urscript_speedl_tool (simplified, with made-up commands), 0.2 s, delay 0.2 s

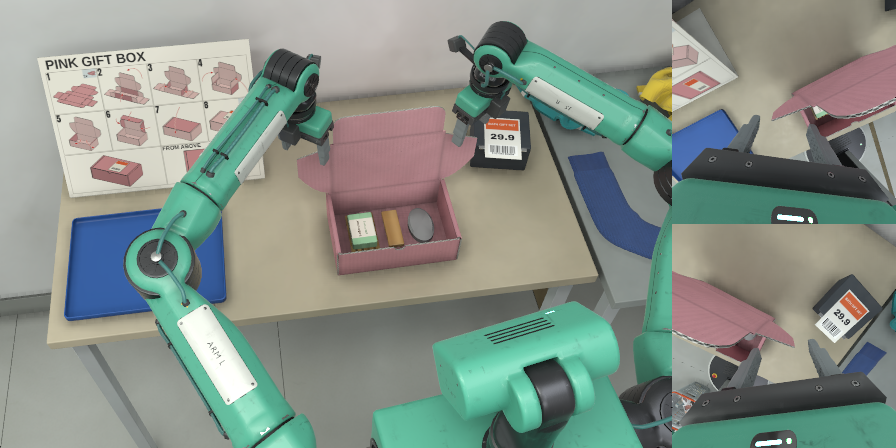R 242 1060 979, -9 99 8, 69 0 72, 70. L -71 1060 927, 6 99 10, 87 -1 -49, 69. Base. Camera 1286, -1 81 58, 100 1 0

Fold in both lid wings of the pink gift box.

right: speedl(in_tool([-0.037, -0.034, 0.043, -0.01, 0.03, -0.01]), a=5)
right: rq_move(186)
left: speedl(in_tool([-0.034, 0.034, 0.041, 0.04, -0.02, 0.05]), a=5)
left: rq_move(187)
set_base([0.000, 0.000, 0.00])
